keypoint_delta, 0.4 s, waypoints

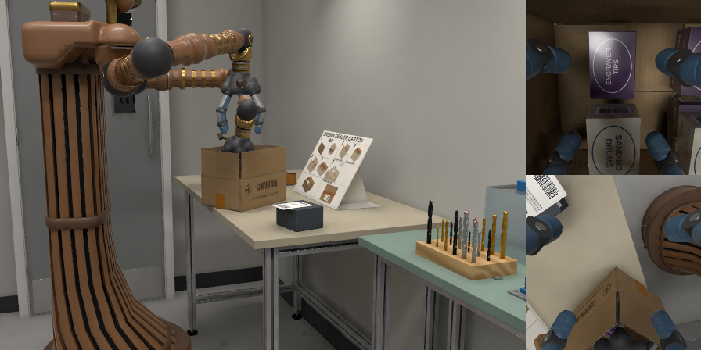R -72 139 1853, 0 100 0, -71 0 70, 132, tips 0 -76 179, 75 0 179, 0 76 179, -75 0 179. L -116 366 2157, -20 97 16, -9 -18 98, 112, tips 0 66 179, 65 0 179, 0 -66 179, -66 0 179. Base. Camera 467, 0 16 99, 100 0 0

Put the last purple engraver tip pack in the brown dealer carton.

R500500500503500497497500503t500500500i500500500m500500500r499500500 L500491500500499504501501495t500502500i501500500m500499500r499500500 B500500500
